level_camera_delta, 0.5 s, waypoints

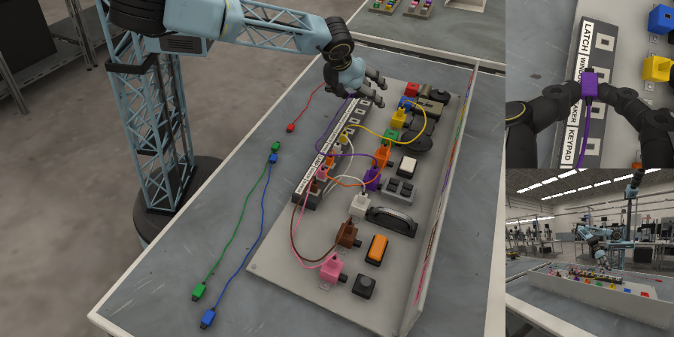R 304 648 1014, 37 83 41, 90 -22 -37, 13, tips 0 -20 175, 30 93 177, 0 16 177, -30 93 177. Base. Camera 773, 0 69 72, 100 0 0

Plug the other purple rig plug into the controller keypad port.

R498489470444509535487t500537479i500501500m500448463r500501500 B500500500
